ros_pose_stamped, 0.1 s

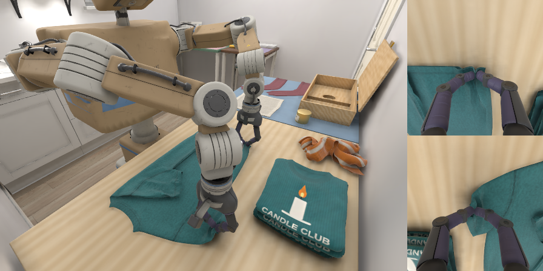R 528 -221 33, 1 0 -100, -100 0 -1, 0, tips 0 -10 143, 0 5 142. L 444 144 18, 0 0 -100, 100 0 0, 0, tips 0 9 143, 0 -7 143. Base. Camera 651 -436 468, -48 67 -57, 82 57 -1
right_pose: {position: {x: 0.5280, y: -0.2208, z: 0.0333}, orientation: {x: -0.708, y: 0.707, z: -0.002, w: 0.002}}
right_gripper: {position: 0.0000}
right_thumb: {thumb_x: 0.0000, thumb_y: -0.0098, thumb_z: 0.1433}
right_index: {index_x: 0.0000, index_y: 0.0054, index_z: 0.1421}
left_pose: {position: {x: 0.4440, y: 0.1438, z: 0.0178}, orientation: {x: -0.708, y: -0.706, z: -0.001, w: 0.002}}
left_gripper: {position: 0.0003}
left_thumb: {thumb_x: 0.0000, thumb_y: 0.0095, thumb_z: 0.1434}
left_index: {index_x: 0.0000, index_y: -0.0074, index_z: 0.1431}
base: {forward: 0.0000, left: 0.0000, turn_left: 0.000}

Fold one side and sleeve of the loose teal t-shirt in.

right_pose: {position: {x: 0.5181, y: -0.2208, z: 0.0538}, orientation: {x: -0.708, y: 0.706, z: -0.001, w: 0.001}}
right_thumb: {thumb_x: 0.0000, thumb_y: 0.0102, thumb_z: 0.1319}
right_index: {index_x: 0.0000, index_y: -0.0210, index_z: 0.1257}
left_pose: {position: {x: 0.4420, y: 0.1439, z: 0.0237}, orientation: {x: -0.708, y: -0.706, z: 0.000, w: 0.002}}
left_gripper: {position: 0.0000}
left_thumb: {thumb_x: 0.0000, thumb_y: -0.0112, thumb_z: 0.1321}
left_index: {index_x: 0.0000, index_y: 0.0217, index_z: 0.1249}
base: {forward: 0.0002, left: 0.0000, turn_left: 0.000}
